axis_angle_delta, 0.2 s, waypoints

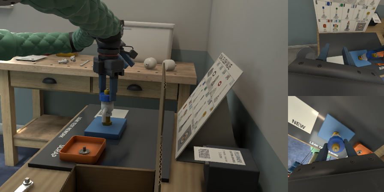R 629 -61 132, 0 0 -100, 58 -81 0, 50. L 695 129 205, 66 -36 -66, -47 -88 0, 42. Base. Camera 669 -1022 396, 8 96 -26, 100 -7 5

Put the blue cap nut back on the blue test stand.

right position: 0.0 0.0 -0.1; rotation: 0.00 0.00 -1.00 28.3; gripper: 4.0
left position: 0.0 0.0 0.0; rotation: 0.94 0.34 -0.02 0.1
base: 0.0 0.0 0.0
